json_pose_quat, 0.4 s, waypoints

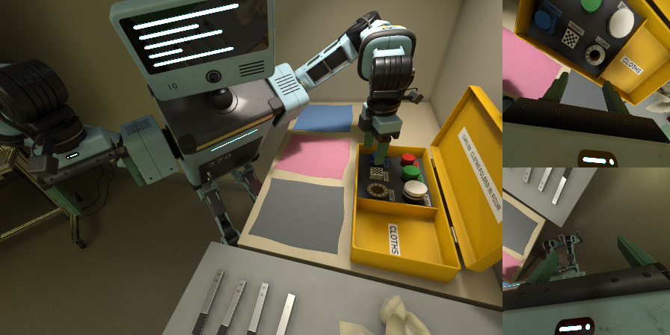R 359 -345 1111, 0 0 -100, 0 -100 0, 110. L 494 263 972, 0 0 -100, 86 -50 0, 64. Base. Camera 808 -225 1397, -72 30 -63, 50 85 -16
{"right": {"position": [0.359, -0.345, 1.111], "rotation": [0.000, 1.000, 0.000, 0.001], "gripper": 0.110}, "left": {"position": [0.494, 0.263, 0.972], "rotation": [0.000, 0.867, 0.498, 0.000], "gripper": 0.064}, "base": [0.000, 0.000, 0.000]}

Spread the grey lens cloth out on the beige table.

{"base": [-0.008, -0.018, 0.048]}
